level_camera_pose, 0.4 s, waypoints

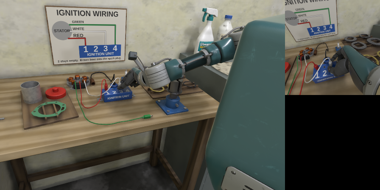R -61 370 749, -69 70 19, 13 -14 98, 10, tips 15 29 124, 15 64 125, 6 44 71, -10 39 64, -22 40 57. Base. Camera 427, 4 48 88, 100 -8 0
R485592437431570519513486598010t500500500i500500500m500500500r500500500l500500500 B500500500

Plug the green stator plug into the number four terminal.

R496586427456579543508456590010i500499500m500500502r500500501l501499503
